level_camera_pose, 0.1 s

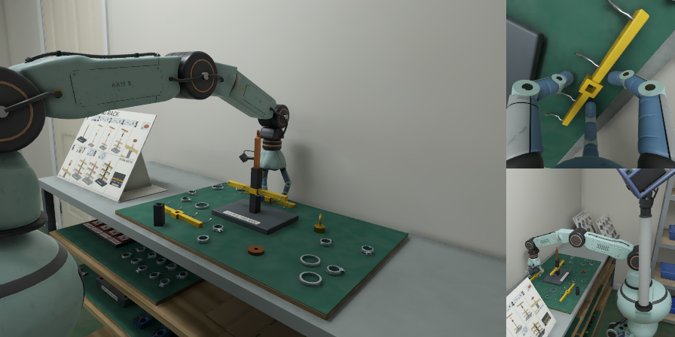R 65 326 1034, 0 100 0, 68 0 74, 55, tips 0 -36 146, 31 18 147, -31 18 147. Base. Camera 356, 1 23 97, 100 -4 0
R516581508500600500568500574055t500500500i500500500m500500500 B500500500

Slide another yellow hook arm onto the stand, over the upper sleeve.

R516582509500600500568500574055
